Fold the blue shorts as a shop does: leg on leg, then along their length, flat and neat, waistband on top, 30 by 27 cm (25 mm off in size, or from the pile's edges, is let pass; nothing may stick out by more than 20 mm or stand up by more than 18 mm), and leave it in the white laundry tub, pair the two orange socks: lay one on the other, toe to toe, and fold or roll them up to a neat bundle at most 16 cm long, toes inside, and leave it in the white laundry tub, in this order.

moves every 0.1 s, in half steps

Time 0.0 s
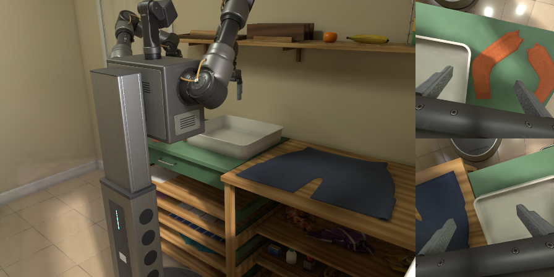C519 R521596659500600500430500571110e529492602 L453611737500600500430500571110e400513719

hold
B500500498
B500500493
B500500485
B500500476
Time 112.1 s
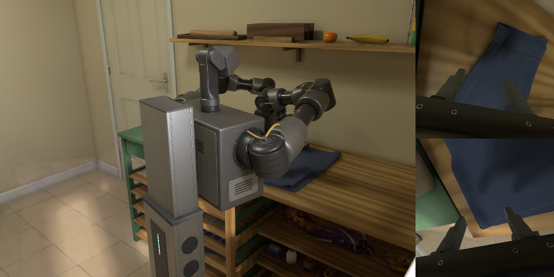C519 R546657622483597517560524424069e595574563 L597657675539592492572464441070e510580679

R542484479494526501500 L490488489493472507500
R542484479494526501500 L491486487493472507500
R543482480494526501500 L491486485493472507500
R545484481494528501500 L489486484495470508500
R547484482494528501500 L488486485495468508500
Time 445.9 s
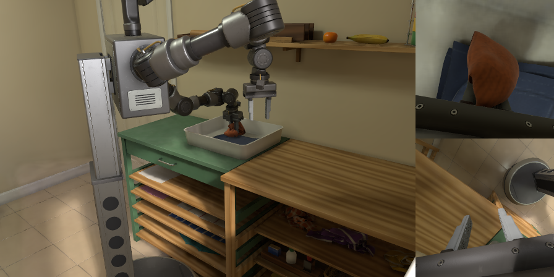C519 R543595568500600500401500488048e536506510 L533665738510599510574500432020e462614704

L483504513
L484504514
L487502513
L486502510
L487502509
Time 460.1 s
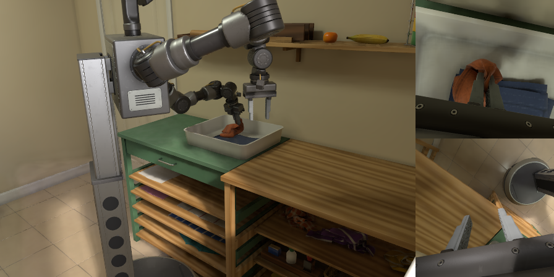C519 R543595568500600500401500488048e536506510 L538655748524594524570500429006e458612712

hold
L500500500
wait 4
L500500500501500498500
L497498498502500497500
L495494497506500494500
L492492495508500491500
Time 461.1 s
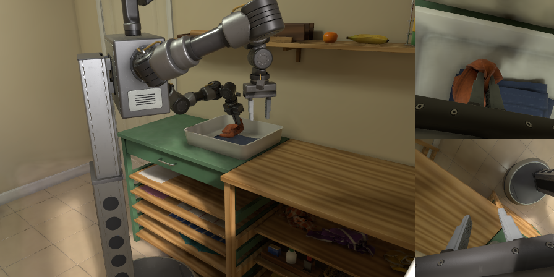C519 R543595568500600500401500488048e536506510 L538655748525593525570500429006e456613712

L490490494511498490500
L488492493512498489500
L488492493513498487500
L488496493513498487500
L487498490513498487500
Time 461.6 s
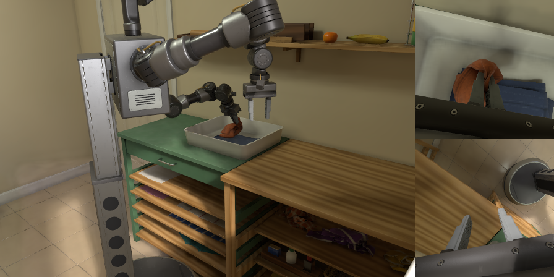C519 R543595568500600500401500488048e536506510 L536653746533588534571500430006e446617714

L486500492513498487500e446506525
L487500490513500487500
L489502491512500489500
L487502490511500490500
L488504493508498491500
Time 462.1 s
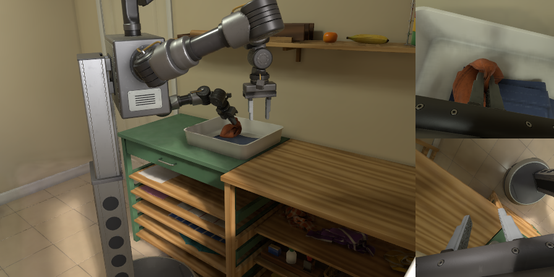C519 R542595568500600500401500488048e535506510 L533653744541580544572501431006e434616722

L490504494508498491500
hold
L498500499
hold
hold
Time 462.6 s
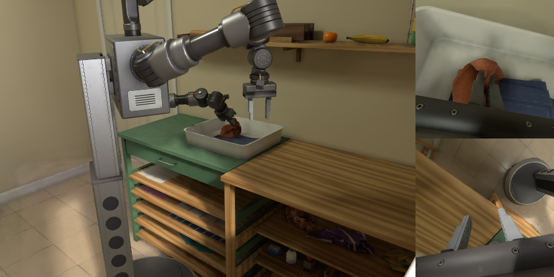C519 R542595568500600500401500488048e535506510 L531654743545576548573500431006e431614727

hold
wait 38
L497502498
L495504497501500498500
L494506494
L494506494502500497500
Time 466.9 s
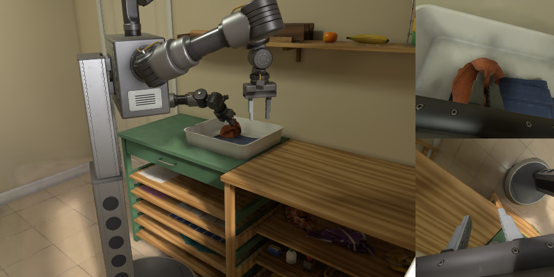C519 R543595568500600500401500488048e535506510 L530654742545575548573500431006e430613728

L493506493504500498500
L492506495504500498500
L493506493
L494506494501500498500
L493506496502500497500
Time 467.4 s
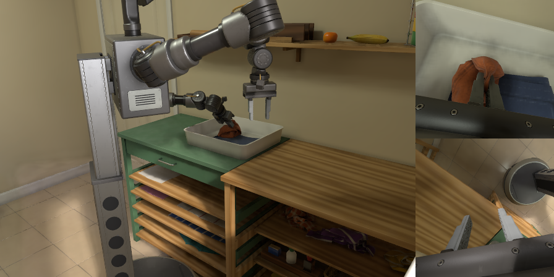C519 R543595568500600500401500488048e535506510 L529656741546573549573500431006e428611731

L495506497502500497510
L497504498501500498506
hold
hold
L499500497500500500507
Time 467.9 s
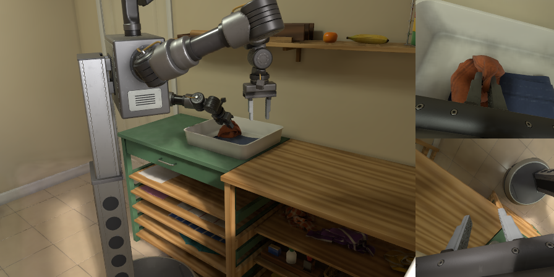C519 R543595568500600500401500488048e535506510 L528657740547572550573500431012e427609733

hold
hold
hold
L500500500500500500507
hold
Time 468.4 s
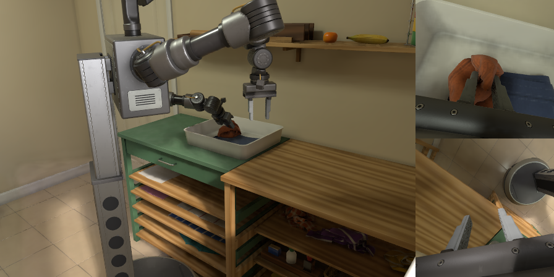C519 R542595568500600500401500488048e535506510 L528657740548572550573500431025e427609733

L500498500500500500508
hold
L500500500500500500508
hold
hold
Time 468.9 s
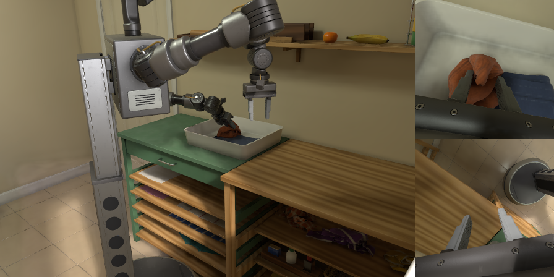C519 R542595568500600500401500488048e535506510 L528657740547572550573500431042e427609733

hold
hold
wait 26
L498492496499500502508
L497486493498500503500
L496480491495500504500
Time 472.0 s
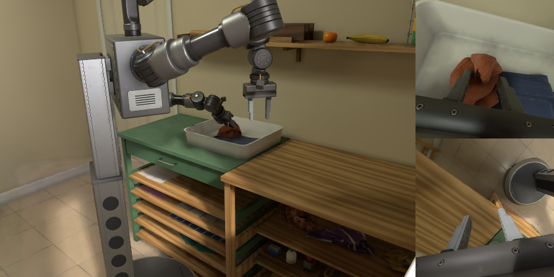C519 R543595568500600500401500488048e535506510 L528655739547573550573500431050e427611731

L495478492494500506500
L499476494493500507500
L499474497492500509500
L500474500489500510500
L500474504488500511500
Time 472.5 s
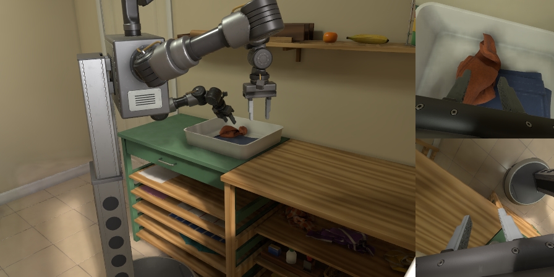C519 R542595568500600500401500488048e535506510 L527649738542580543572500431050e430621717

L503472507484498514500
L504472509483498515500
L503478507482500517500
L505482508484500518500
L508484510484500518500
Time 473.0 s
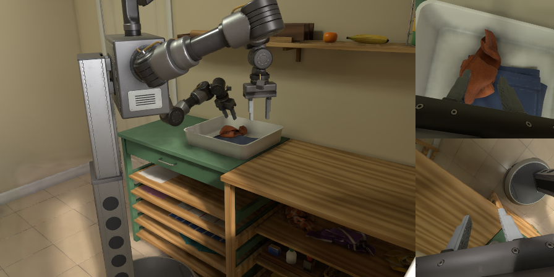C519 R543595568500600500401500488048e535506510 L528644740530590531572500431050e450624695

L510484514485498517500
L511488516484498514500
L513490517485498512500
L514492516488500511500
L514494516490500513500
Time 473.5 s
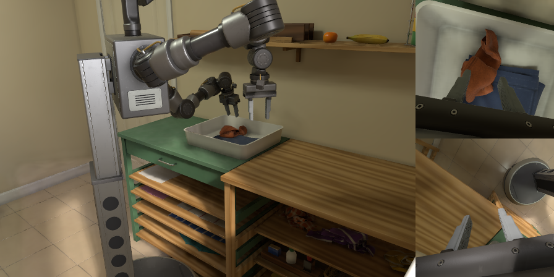C519 R543595568500600500401500488048e535506510 L531641744519596520573500431050e463616695

L512496515491500511500
L510496514491500506500
L506498509495500504500
hold
hold
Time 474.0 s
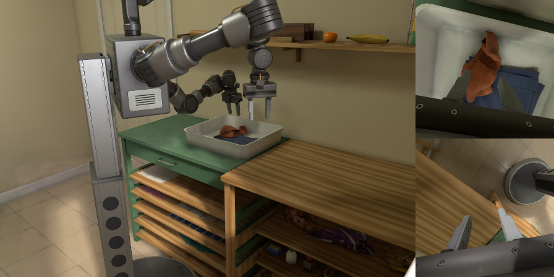C519 R543595568500600500401500488048e535506510 L533641746514598515573500431050e468611699

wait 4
L499500502
hold
hold
hold
L505504503502500497520
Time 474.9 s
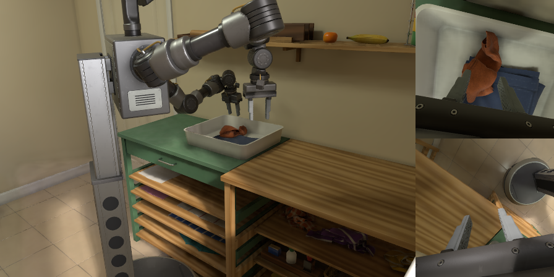C519 R543595568500600500401500488048e535506510 L533641746514598515573500431050e468611699

L512508507506500494500
L517512511507500493500
L520512513510500492500
L521512515512500489500
L522514514512500489500
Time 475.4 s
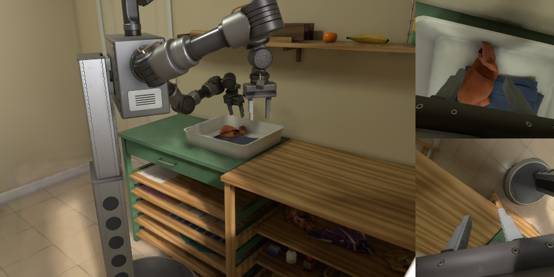C519 R543595568500600500401500488048e535506510 L537644749520596522573501431070e464612704

L524516515512500489500
L524514515512500489500
L524514515510500487500
L520514513510500487500
L519512512509500489500
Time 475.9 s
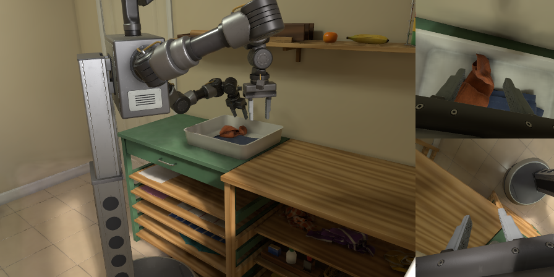C519 R543595568500600500401500488048e535506510 L543648753530590532573500432070e458612712

L513510510507502493500
L508504505
L503502502501500498500
hold
hold
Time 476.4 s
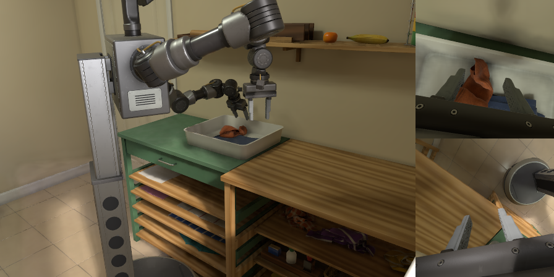C519 R543595568500600500401500488048e535506510 L545649754532589534573500431070e456611715

L494496494498494499500
L487492490494488499500
L484492488492482497500
L482490487492482497500
L483492485491480499500
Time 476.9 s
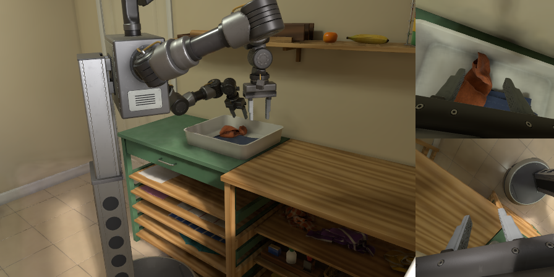C519 R543595568500600500401500488048e535506510 L542647751530590533580495440070e456614711

L482492484489480498500
L481492486489478498500
L480490483489476498500
L480490483489476498500
L478492482487474499500
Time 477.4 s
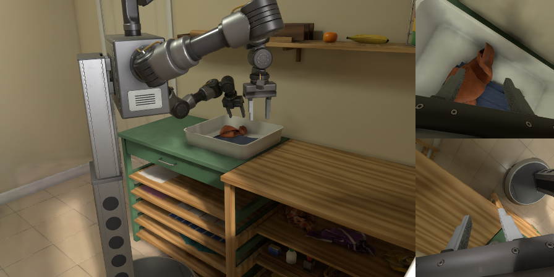C519 R543595568500600500401500488048e535506510 L537645747525592529590489458070e457617705

L479494485487474499500
L480494483488472497500
L480496483488470497500
L480496483488468497500
L480498483488466497500
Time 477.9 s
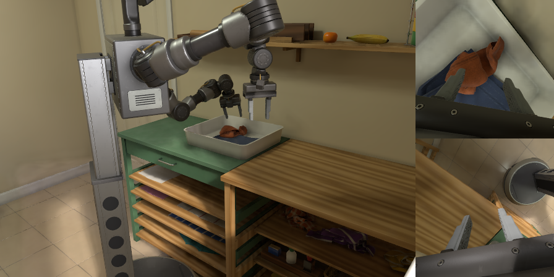C519 R543595568500600500401500488048e535506510 L532644743521595525597483484070e457619699

L480498483489466495500
L482500484489464495500
L481502486488462497500
L483502485488460497500
L483502485488458497500
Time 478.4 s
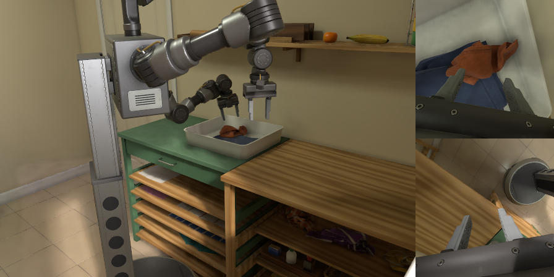C519 R543595568500600500401500488048e535506510 L527644739517596521596479518070e456621695

L483502485489458495500
L482504484488460497500
L483506485489460498500
L484504488489462498500
L486506489490464501500
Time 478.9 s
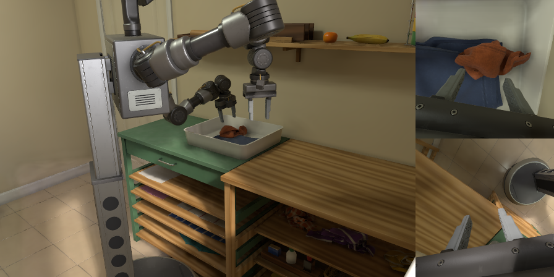C519 R543595568500600500401500488048e535506510 L523645736513598516584481551070e454623694

L486506489490466501500
L486506489490466501500
L487506490489468503500
L489506488489472503500
L490508489491474504500
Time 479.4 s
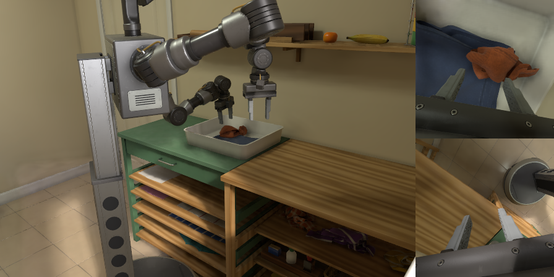C519 R542595568500600500401500488048e535506510 L520646733507599510567487573070e454623693

L489512491490478505500
L493516493490480505500
L494520494490482505500
L493524493492484505500
L493524496492486505500
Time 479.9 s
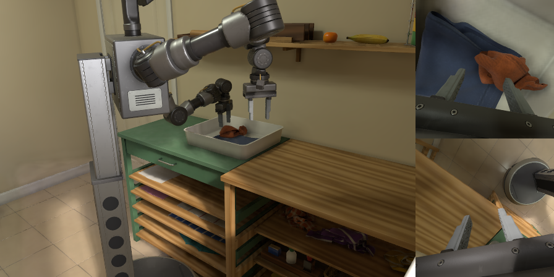C519 R543595568500600500401500488048e535506510 L518651731502600503555496584070e454623692

L493522496492488505500
L497514498495492504500
L499506497499496502500
hold
hold
hold
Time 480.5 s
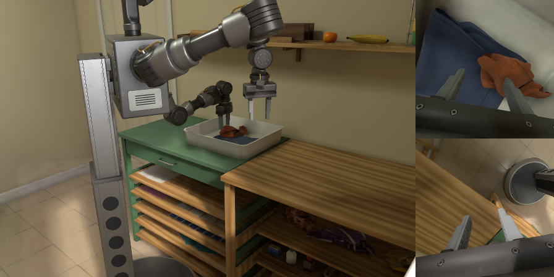C519 R543595568500600500401500488048e535506510 L518654731500600501550500586070e455623692

L499502502
L499506502
L500510500
L500512500
L500512500
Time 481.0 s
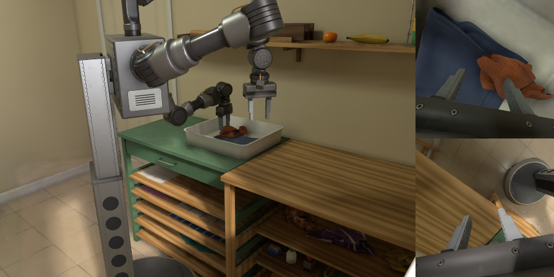C519 R543595568500600500401500488048e535506510 L518655731500600501550500586070e454623692

L500512500
L500512500
L500512500
L500512500
L498512499
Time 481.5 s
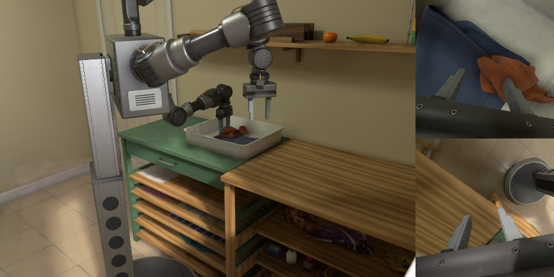C519 R543595568500600500401500488048e535506510 L518659731500600501550500586070e454623692

L498512499
L500512500
L502512501
L500512500
L500512500
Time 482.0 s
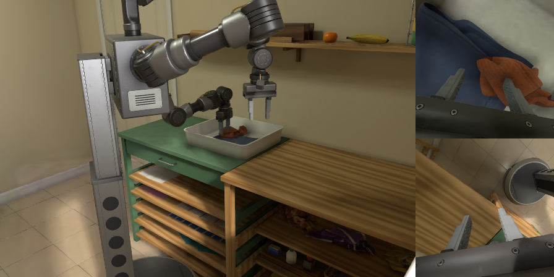C519 R543595568500600500401500488048e535506510 L518662731500600501550500586070e453624692

L500512500
L500512500
L499512502
L499514502
L500514500
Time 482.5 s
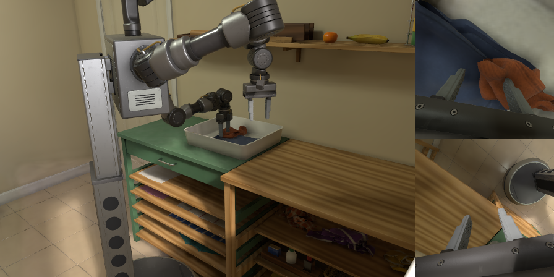C519 R542595568500600500401500488048e535506510 L518665731500600501550500586070e452624692

L500512500
L500512500
L498512499
L498512499
hold
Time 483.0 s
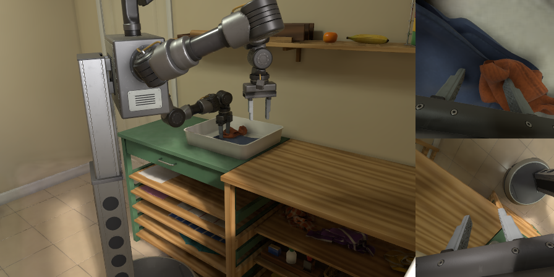C519 R542595568500600500401500488048e535506510 L518667731500600501550499586070e452625691

L500498500
hold
hold
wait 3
L500502500501500498495
L501502503502500497491
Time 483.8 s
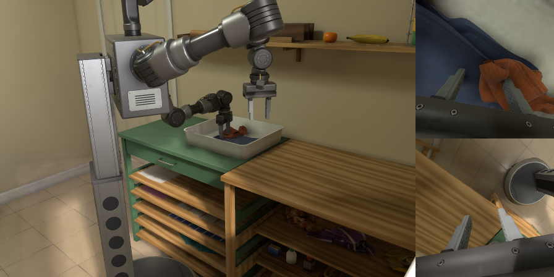C519 R542595568500600500401500488048e535506510 L518667731500600501550499586070e452625691

L502504504505502496500
L504502505505502496488
L502504504507500497500
L502502504508500495495
L501502506508500495500
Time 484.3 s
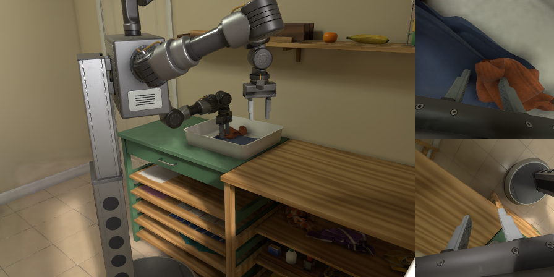C519 R543595568500600500401500488048e535506510 L519667732504600507551492586052e449626692

L501502506505500496496
L504502505504500498500
L504502505504500498496
L502502504504500498500
L502502504504500498496
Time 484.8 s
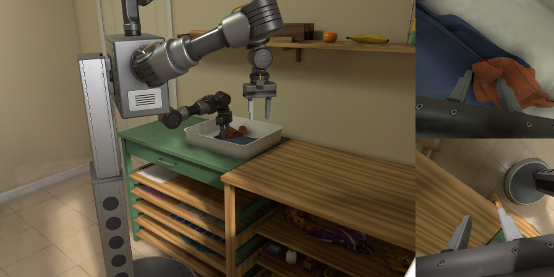C519 R542595568500600500401500488048e535506510 L519667733506599510550488585044e447626692

L502500504504500498500
L503500507504500498496
L503502507504500498500
L502502504504500498495
L502502504
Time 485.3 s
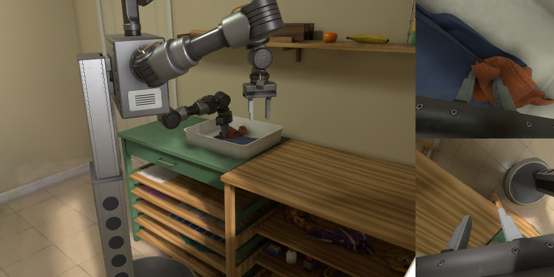C519 R542595568500600500401500488048e535506510 L520667734509599514550483585032e446627693

L502500504504500498496
L504500505
L502500504503500499496
L501500506
L501500506501500498495
